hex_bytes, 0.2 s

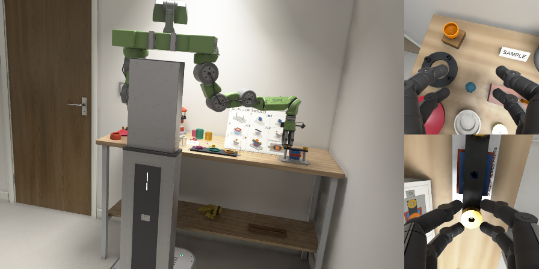R 550 442 1830, 0 100 0, -10 0 -100, 23, tips 19 -19 146, 18 20 147, -18 19 147, -18 -19 147. L -389 395 2259, -4 84 54, 100 3 2, 64, tips 18 40 147, 18 -40 146, -18 -40 146, -18 40 147. Base. Camera 544, 2 22 97, 100 -8 0

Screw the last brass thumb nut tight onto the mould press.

80180680180A8142C9D0F8008008008008008008008008008008008008008008008008008007CC800800800800800800800800800800800800800800800
